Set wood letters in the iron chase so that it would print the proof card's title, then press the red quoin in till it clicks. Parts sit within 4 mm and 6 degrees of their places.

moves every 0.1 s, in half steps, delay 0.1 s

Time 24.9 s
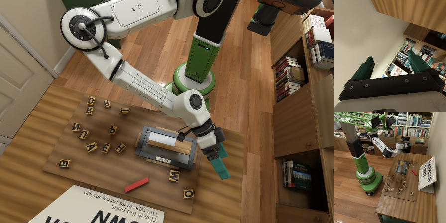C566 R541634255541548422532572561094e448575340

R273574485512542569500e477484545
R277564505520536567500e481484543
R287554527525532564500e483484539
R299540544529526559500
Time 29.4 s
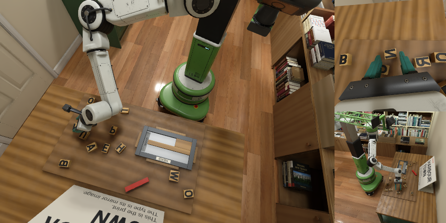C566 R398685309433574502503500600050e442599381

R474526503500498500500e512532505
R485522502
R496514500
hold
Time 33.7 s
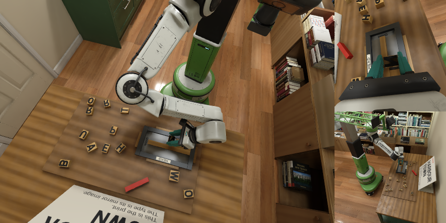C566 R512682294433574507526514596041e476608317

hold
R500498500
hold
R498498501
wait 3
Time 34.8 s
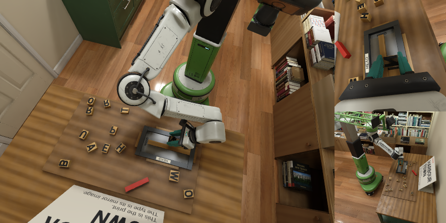C566 R513685294433573507526514596041e478606315

R500508504500500500500e508486486
R504504507502500499500e508484486
R505504504510500497500e512478481
R503510498518500495500e519476477
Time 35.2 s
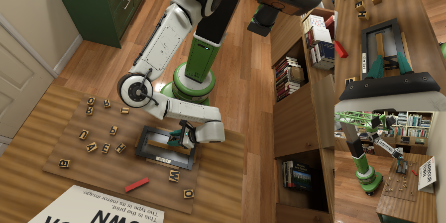C566 R513687295433574509525512596041e480602311

R505512497520500495500e520486482
R506512494516500496500e515496489
R507508496
hold
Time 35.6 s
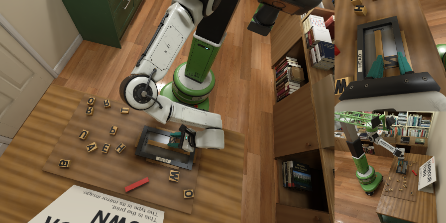C566 R514689294435574517526500597041e483600308

R502502499500500500500
hold
hold
R502502499497500499510
R502502499497500499509
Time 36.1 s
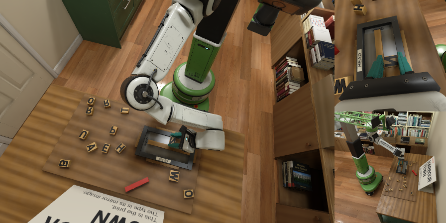C566 R514689294435574518526500597041e484600308

hold
R499502498500500500500
R500496500
R500478500
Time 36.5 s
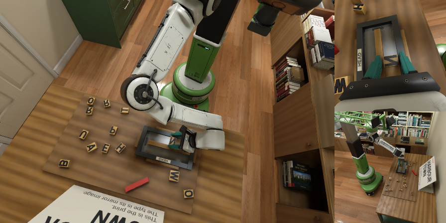C566 R514690294435574517526500597050e484600308

R494460501
R465456504500494500500
R431460508501490502500
R403470516501486502500
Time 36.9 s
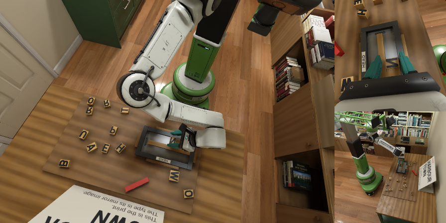C566 R510682294435574516523500597050e476593310

R393480522501484502500e427448546
R390486529501482502500e430446551
R392490532499480503500e432446558
R395492542498480501500e436450565
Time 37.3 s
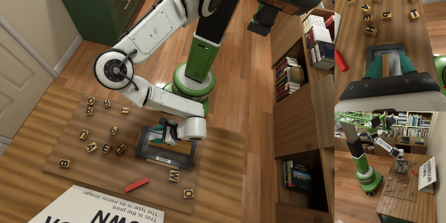C566 R488678299433573508511500599050e462583321

R399494549500480500500e435464579
R403496556501480502500e420502622
R407500563501480502500e414552676
R415502569501482502500e428578712
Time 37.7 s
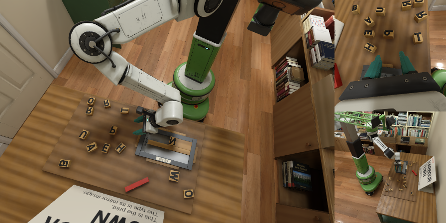C566 R467677309432573498497500600050e446582346

R423502572498482501500e459582726
R431502572498482501500e492580728
R438504572499482503500e523578722
R442504572499484503500e551570710
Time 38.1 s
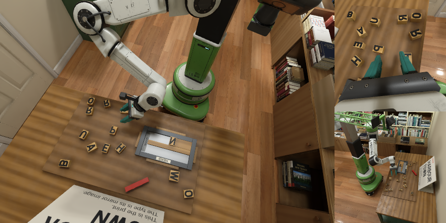C566 R453678322433573490485500599050e441595381

R446506575499484503500e577562698
R450508577499484503500e593550679
R452514573499486503500e594534649
R454518565498488501500e582516612
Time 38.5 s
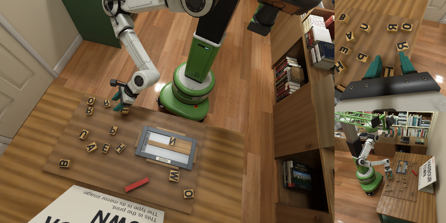C566 R440679339433572481473500596050e460609429

R472514539498492501500e550506563
R490504515e520502523
hold
hold
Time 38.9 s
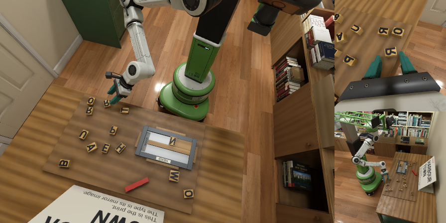C566 R435681346434571478468500595050e466610437

R500500500
hold
hold
R500502500
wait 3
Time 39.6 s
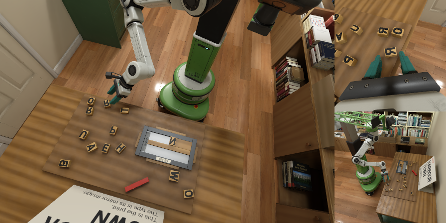C566 R435682346434571478468500595050e466610437

R480512493500502500507
R460524486
R455530486500502500500
R464526489500502500500
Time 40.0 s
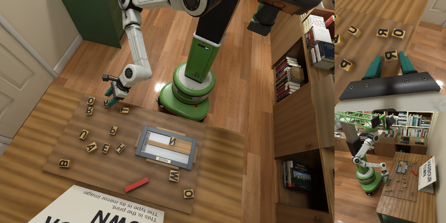C566 R429686344433571479470500595050e464611434

R475526493
R486522496
R495512499
hold
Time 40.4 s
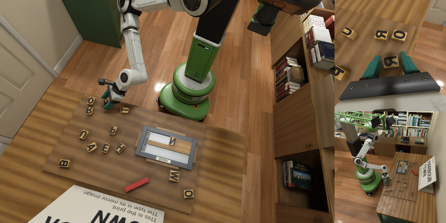C566 R425690343433572479470500595057e464613432

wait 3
R500500500500500500460
R500500500500500500460
R500500500500500500460
R500500500500500500460
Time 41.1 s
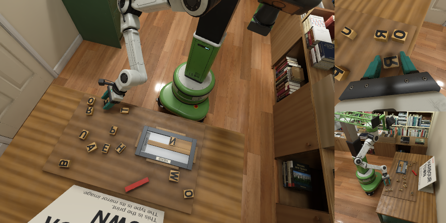C566 R425690343433572479470500595049e464613432

R500500500500500500460
R500500500500500500490
R500496500500500500490
R500476500500500500490
R505456497
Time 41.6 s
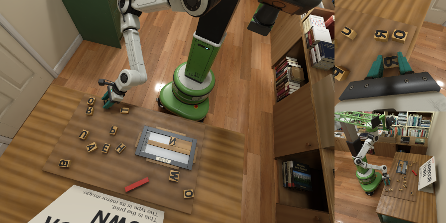C566 R425690343433572479470500595041e463612432

R525450483502504496500
R551460464506508490500
R572472449506512487500e483534443
R583482443508514486500e489554428
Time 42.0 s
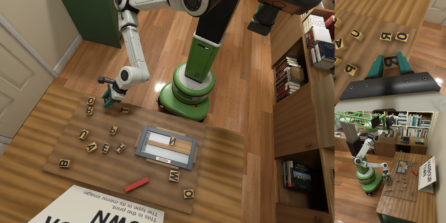C566 R432681338436575483473499596041e460613426

R588488440506514487500
R589490438507514489500
R589492438506516490500
R588496440505516493500
